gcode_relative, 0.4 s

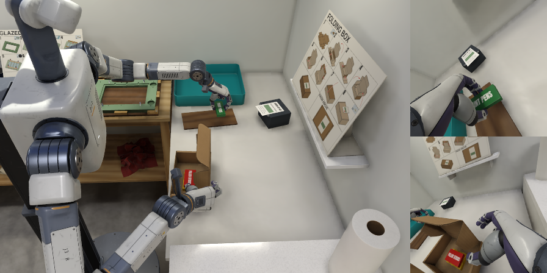R 423 -92 977, 3 82 -57, 99 -8 -7, 67, tips 15 6 125, 24 88 125, 7 88 126, -10 40 66, -22 39 59. L 582 422 893, -2 0 -100, -100 1 2, 35, tips 15 -21 124, 24 -71 125, 7 -72 126, -10 -41 57, -21 -41 52. Base. Camera 328 -779 1854, 11 72 -68, 99 -15 1

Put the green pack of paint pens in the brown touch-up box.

T1 G91 G1 X0.0 Y0.0 Z0.0 A0.0 B0.0 C0.0 S67.2
T2 G91 G1 X-90.8 Y-71.9 Z7.6 A0.4 B2.7 C-4.0 S20.3
T2 M100 (ring) -0.1 -1.1 -0.9
T2 M100 (little) -0.5 -1.3 -1.2
